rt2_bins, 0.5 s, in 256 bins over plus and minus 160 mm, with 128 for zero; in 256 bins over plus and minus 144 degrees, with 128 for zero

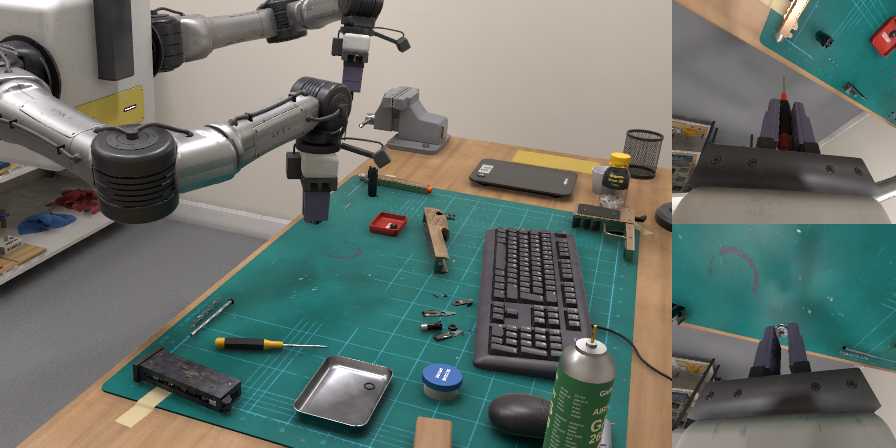R 514 -69 99, 0 0 -100, 47 -88 0, 13. L 417 369 204, 0 -17 -99, 34 -93 16, 14. Base. Camera 919 -1139 554, -30 87 -38, 94 34 5

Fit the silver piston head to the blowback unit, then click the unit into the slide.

0 84 211 134 128 128 110 236 128 128 128 128 128 128 255 128 128 128
